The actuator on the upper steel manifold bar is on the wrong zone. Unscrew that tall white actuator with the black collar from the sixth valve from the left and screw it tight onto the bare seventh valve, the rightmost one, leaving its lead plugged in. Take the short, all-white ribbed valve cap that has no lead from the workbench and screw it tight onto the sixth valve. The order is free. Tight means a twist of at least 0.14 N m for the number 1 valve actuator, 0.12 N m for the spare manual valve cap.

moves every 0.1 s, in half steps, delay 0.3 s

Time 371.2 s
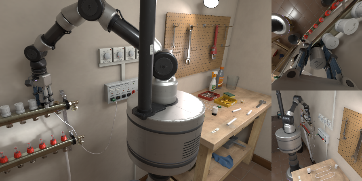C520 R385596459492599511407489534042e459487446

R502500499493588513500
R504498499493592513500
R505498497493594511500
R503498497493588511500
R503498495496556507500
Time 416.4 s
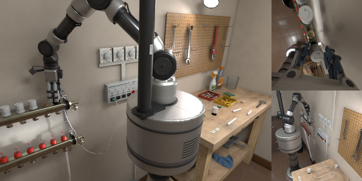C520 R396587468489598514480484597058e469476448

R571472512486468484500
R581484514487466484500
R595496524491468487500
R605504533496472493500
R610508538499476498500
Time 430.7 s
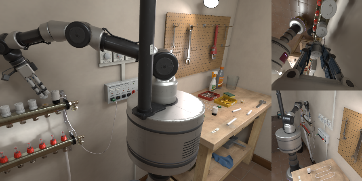C520 R385581459532591525439500579033e445512441

hold
hold
R500508502
R500518502
R500520500
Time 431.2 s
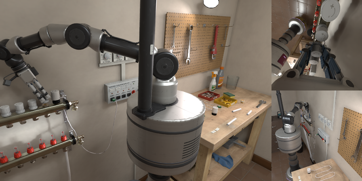C520 R385587459532591525439500579033e445513441

R500516500
R500514500
R500514500
hold
R500502500
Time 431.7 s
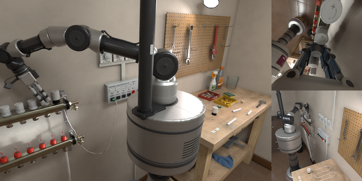C520 R385591459532591525439500579033e444515441

hold
hold
R500502500
R500504500
hold
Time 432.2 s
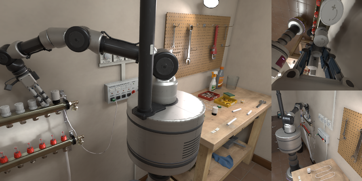C520 R385592459532591525439500579033e444516441

hold
R500502500500500500511
R500500500500500502500
R502502500491500512500
R501502502481500524500
R503502503476500529500
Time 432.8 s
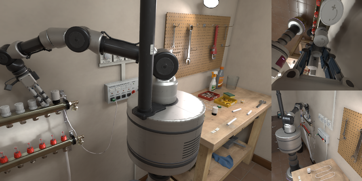C520 R385592459532591525439500579034e444516441

R504500501476500531500
R502500500476500531500
R502498500479496528500
R501498502485468517500
R500500500494438507500
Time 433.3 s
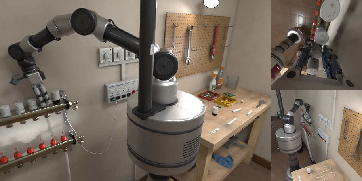C520 R385593459514599510438500579044e452498446

R498500500498422500500
R498500500500426498500
R502500500500454500500
R502500500
R500500500500498500500
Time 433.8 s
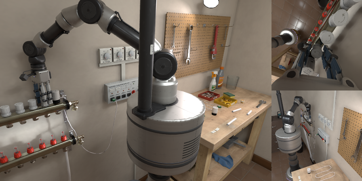C520 R385593459500600500414500551044e457490449

hold
hold
hold
R500500500500500500486
hold
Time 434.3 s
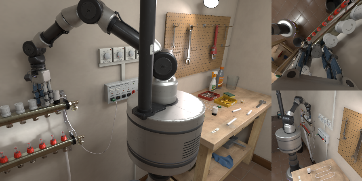C520 R385593459500600500405500532044e457490449

hold
hold
hold
hold
R500500500500524500500
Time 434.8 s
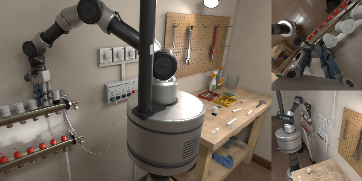C520 R385593459500600500405500532032e457490449

R500500500500564500500
R500500500500594500500
R500500500500606500500
R502500500500608500500
R502500500500606500500
R502500500500584500500
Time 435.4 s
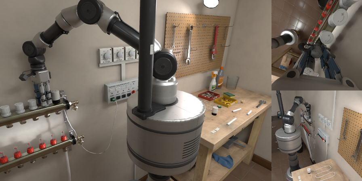C520 R385593459500600500419500558032e457490449

R502498500500544500500
hold
hold
R502500499500460500512
R502500499500422500500
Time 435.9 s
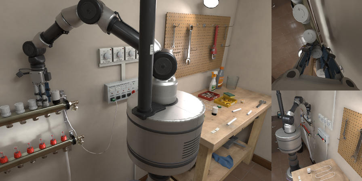C520 R385593459500600500491500600032e457490449

R502500500500398500500
R498500500500390500500
R498500500500388500500
R500500500500394500500
R500498500500432500500
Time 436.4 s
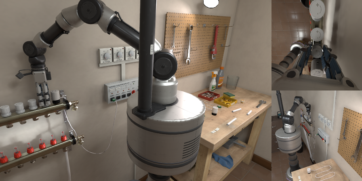C520 R386593459500600500449500586043e457490449

R500500500500476500500
R500500500500496500500
hold
hold
R500500500500500500486
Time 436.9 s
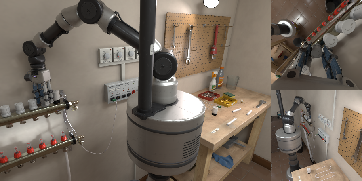C520 R385593459500600500405500532044e457490449

hold
hold
hold
hold
hold
R500500500500508500500
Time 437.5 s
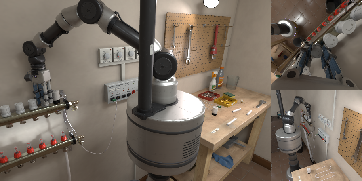C520 R386593459500600500405500532034e457490449

R500500500500544500500
R500500500500582500500
R500500500500602500500
R500500500500608500500
R502500500500608500500
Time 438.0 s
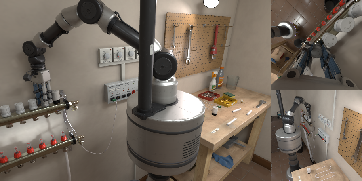C520 R385593459500600500407500537032e457490449

R502500500500600500500
R502500500500564500500
hold
R502500499500504500500
hold
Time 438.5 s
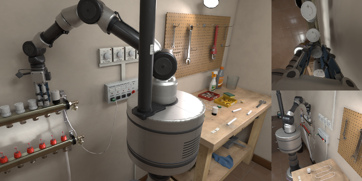C520 R385593459500600500483500598032e457490449

hold
R502500500500460500512
R502500500500422500500
R500500500500400500500
R498500500500390500500
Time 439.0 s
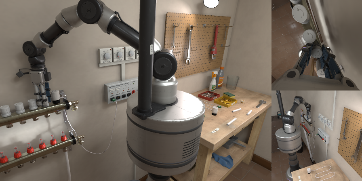C520 R385593459500600500493500600032e457490449

R498500500500386500500
R500500500500396500500
R500500500500434500500
R500500500500474500500
hold
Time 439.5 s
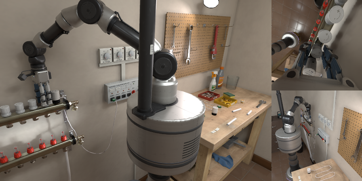C520 R385593459500600500425500566044e457490449

hold
R500500500500502500486
hold
hold
hold
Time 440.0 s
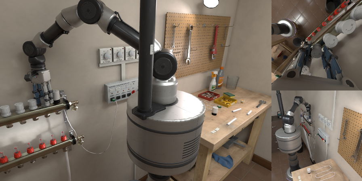C520 R385593459500600500405500532044e457490449

hold
hold
hold
hold
R500500500500506500500
R500500500500542500500
